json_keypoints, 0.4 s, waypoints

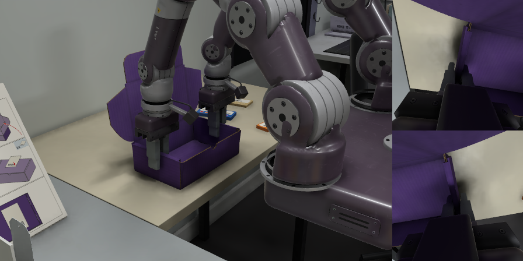R 436 -103 51, 1 -3 -100, -2 -100 3, 15. L 441 125 50, 2 2 -100, -3 -100 -3, 15. Base. Camera -216 809 543, 57 -72 -40, -79 -62 -1
{"right": {"points": [434.3, -99.5, 170.9, 436.1, -85.1, 50.6, 435.3, -120.0, 51.4]}, "left": {"points": [438.3, 122.1, 170.3, 440.4, 107.7, 50.0, 441.4, 142.5, 50.8]}, "base": [0.0, 0.0, 0.000]}

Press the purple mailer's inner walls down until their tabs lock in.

{"right": {"points": [417.2, -105.1, 165.0, 437.1, -89.9, 45.8, 435.9, -131.8, 47.6]}, "left": {"points": [422.9, 128.0, 165.3, 443.5, 111.3, 46.4, 444.7, 153.1, 48.1]}, "base": [-0.2, 0.0, 0.000]}
